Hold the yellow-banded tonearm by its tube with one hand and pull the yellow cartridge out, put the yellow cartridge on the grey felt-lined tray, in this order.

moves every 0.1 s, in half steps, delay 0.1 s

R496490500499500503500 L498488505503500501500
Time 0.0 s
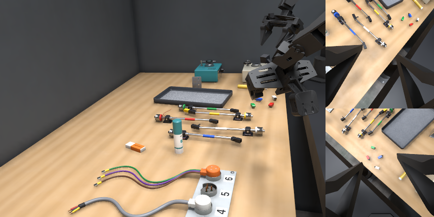C521 R595556536448580470445496584066 L560567435488572568599500517066

R489492497499498503500 L494488515501506506500
R478494494501496502497 L490490531498514513495
R457498490503492498500 L482496558493528525500
R434500485504488495497 L476502587488544536496
R418502482506482494500 L472508608483556544500
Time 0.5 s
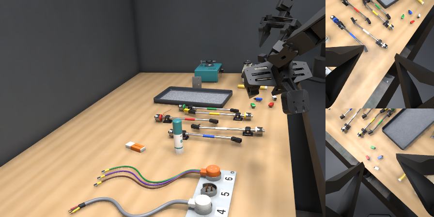C521 R592557535450581469443496582060 L558568439489574567599508508057

R411506481508480493500 L469510616482560549496
R409508481506478494500 L468510615482562549500
R409508478505478497495 L469512612483564551497
R408508476503476498500 L469512607484564553500
R408508476504474500496 L469512603484562553496
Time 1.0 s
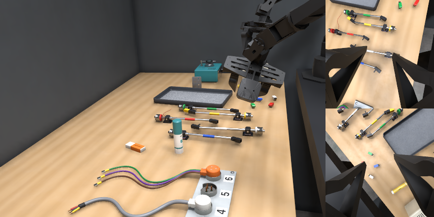C521 R574561531461586467429495570055 L552573462491580559582540458050

R407508477504472502500 L470512597482562554500
R408510479503470505496 L472512592482562554496
R409510478501468506500 L473512586482562554500
R408510476500466509495 L473510582482562554496
R410510475500462512500 L472510576480560555500
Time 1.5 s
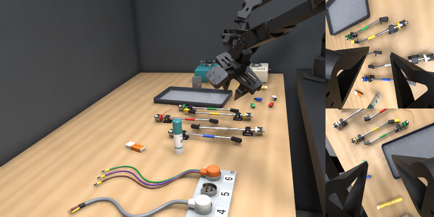C521 R559566527468587462416492554042 L547579477486584552542553426038

R411510472499458514495 L473510570479560556496
R416510474500454516500 L475510565478558554500
R422510475498452517496 L476510559476558555497
R435506479496452518500 L478510554477554552500
R449504483495456519497 L480508546477550548497
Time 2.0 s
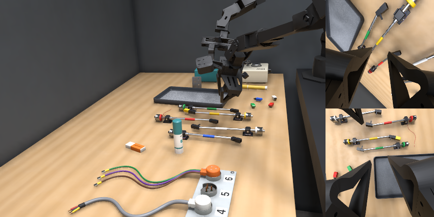C521 R544571522475585454404484523033 L541586489475586544488543410031

R462498485495466516500 L482506538481538539500
R472496486495476512500 L486506531488526527500
R480492489496486509500 L489500525495514516500
L492492518500508509500
hold
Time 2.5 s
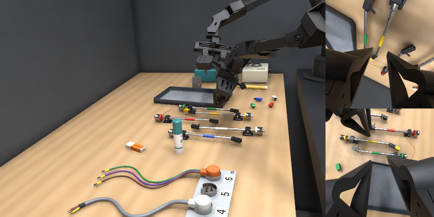C521 R539574519479583448403477503030 L539591494467586539461525412028

L497478511505502504500
hold
L497476511505500504497
L500482512505500502500
L502492515
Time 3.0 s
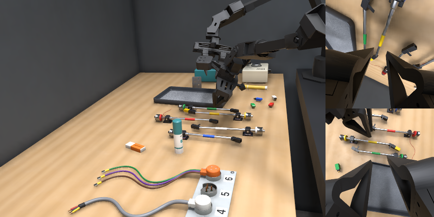C521 R538575519479582447403477503030 L538592494466585539460524412025

L501506518506502499500
L499518523508502498500
L496522525
L491520526506500499497
L488510523507500501497
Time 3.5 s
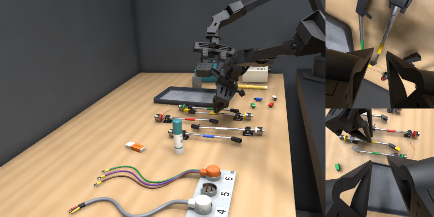C521 R538575519479582447403477503030 L539598496467586540459525412024

L486500520
hold
L489482513505500502478
hold
hold
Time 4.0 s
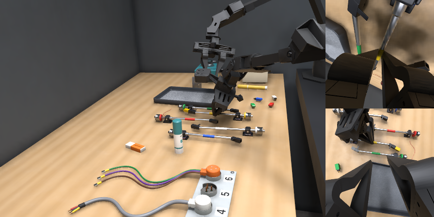C521 R538575519479582447403477503030 L538602497468586540460526412007

hold
R487482498 L494444513508500502500
R486484496498500505500 L494412515511500503500
R485488494499500507500 L494392515512506505500
R486492492 L496374514512512505500
R487494489 L498376513509524508500
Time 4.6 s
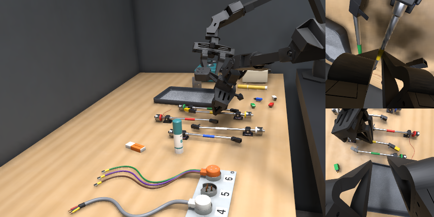C521 R538575519479582447403477503030 L538600497468586540458524413007

R488496486501500506500 L498396505504532511500
R489496488 L497416499501538511500
R489496488 L500426496500540512500
R490496490500500504500 L499428494500540512500
R490496490 L499426494502540512500
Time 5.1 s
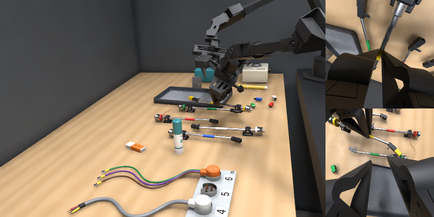C521 R537577517478583448403476502030 L539592496475587542433516427007

R490496490 L502426492502540512500
R487496489500500504500 L503428489502540512500
R487496489 L503430485502540512500
R487494489 L505434481500540512500
R487494489 L506436478500538512500
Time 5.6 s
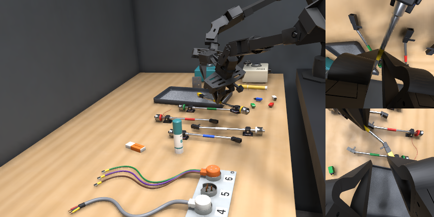C521 R537580516479583449403477502030 L540589492481588543415507448007

R487492489 L507438475501536511500
R488490491 L506442478503530510500
R489488493 L503444485504520507500
L499444494507510505500
L497446499
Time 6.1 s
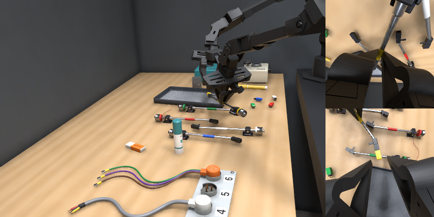C521 R536582515479583449403477502030 L542588487487590542405501469007

hold
hold
R495494491500500504497
R499508487499502503494
R503520480501502502500
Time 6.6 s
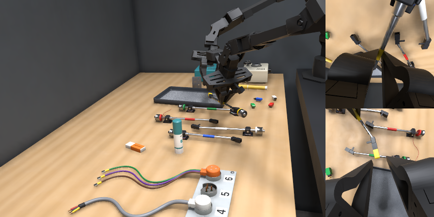C521 R536582515478583449403476502024 L542588486487590542405501470007

R504528475501502502500
R498524471
R491516473498500505500
R488506479
R486496487
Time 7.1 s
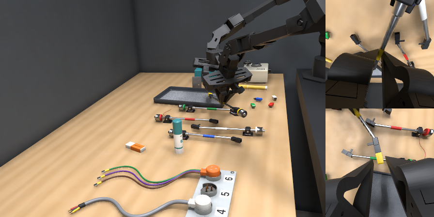C521 R537588511478584450403476502024 L542588486487590542405501470007

hold
R487486494
hold
R487482494498500505476
hold
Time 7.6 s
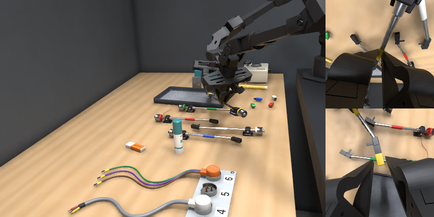C521 R536590510478584450403476502024 L542588486487590542405501470007

hold
R491482492498500505500
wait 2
R488484502498502505500 L491448505
R485484513498504505500 L488450502508498502500
R481486527500506504500 L483452498507496501500
R477488541500508504500 L478454494505494502500
R472490553501510506500 L472458491505492502500
R469490563503512505500 L468458488504490500500
R468490573503514505500 L464460486504488500500
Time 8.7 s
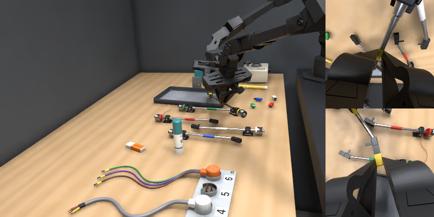C521 R536590510478584450403476502011 L542588486487590542405501470007

R467492581502516503500 L462462482
R465490584502518503500 L461462483504488500500
R476490555 L469458490505492502500
R489490513500504504500 L486454499
R494488497
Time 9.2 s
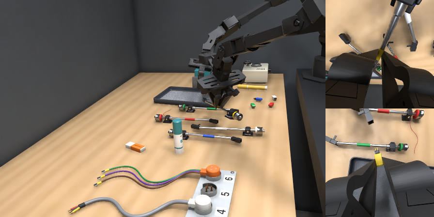C521 R532590522474584453404476510011 L537590482487591539407501464007

hold
hold
R496474500499506503500 L498464517508494502500
R496464505498514504500 L500472528509486500500
R498460513498524501500 L500470544512474498500
R499454519498530501500 L503476554514468497500
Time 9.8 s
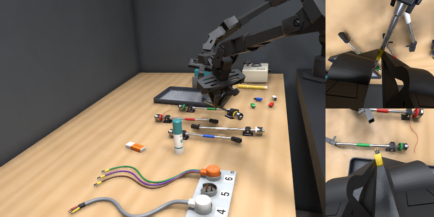C521 R532591522473585454404477513011 L537589482486591539408502461007

R501452522497534499500 L505474557516464496500
R502458524496534498500 L504472555519462496500
R503464526496534498500 L501472550518462495500
R502468529496534498500 L498476545518462495500
R502470529496536498500 L497478539516462496500
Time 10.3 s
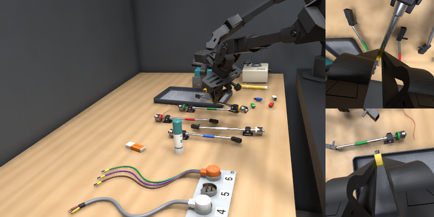C521 R534590526470586459408484535011 L537588491479589541422511438007

R504474528496536498500 L496480534516460496500
R504476528496536498500 L497482531519460496500
R505482525496534498500 L501486530519462496500
R504494523497534495500 L500490528519462496500
R506506522498534492500 L499494526519464496500
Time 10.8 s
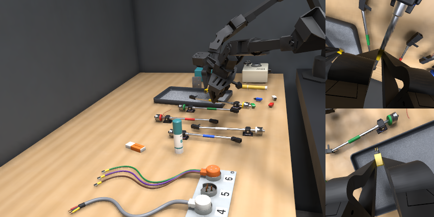C521 R537592531468588465418493557011 L537590496472587541445520419007

R505520520498528492500 L497510520514474497500
R505536518499522494500 L498524517509486500500
R503542514 L498530513
R503542510 L499524510
R498526505501502502500 L500512512
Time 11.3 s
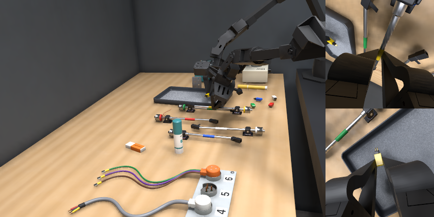C521 R539599534468590470430499571011 L537598498467586540460526412007

R497514502499500503500 L502506508
R497504502
L501492506
hold
hold
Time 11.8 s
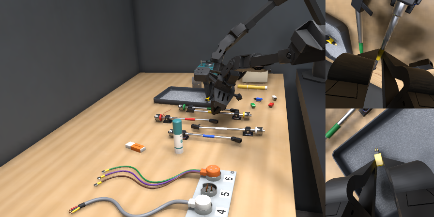C521 R538602535467590470430498571011 L537601498467585541460527412007

R501504502500500500517 L501486506503500501514
hold
hold
hold
R495488503 L500478509505500502500
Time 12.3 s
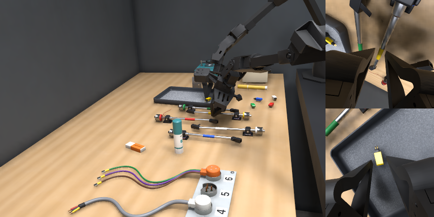C521 R539604535468590470430499571028 L537602498467585541460526412021

R489464501498502505500 L500454512508500502500
R484434500499502510500 L501426513511500503500
R483406503498502513500 L504402511
R482380505 L507376508511502503500
R490370510 L512358500
R501370518 L516354491510502501500
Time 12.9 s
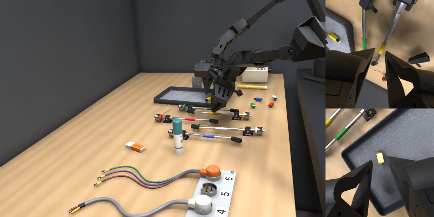C521 R539596535467590470430499572028 L537596498467585541460527412021

R510374522500500509500 L520358482
R517382525 L524366477
R519402521 L522382478
R516422516 L519402485
R510444510500502504500 L511424491
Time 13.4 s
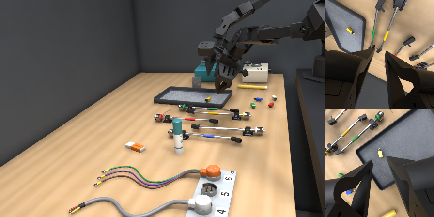C521 R542579539466589470430498572028 L541579493467585541460527412021

hold
hold
hold
hold
hold
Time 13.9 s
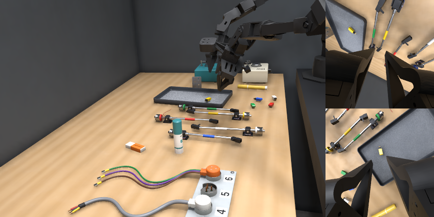C521 R544577539467590470431498572028 L542577492467585541460527412021

hold
hold
hold
hold
hold
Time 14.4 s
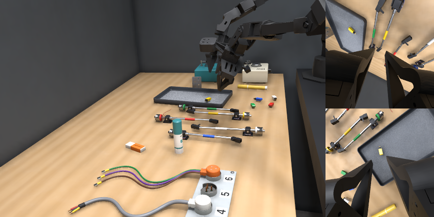C521 R544577539467590470431498572028 L542577492467585541460527412021

done
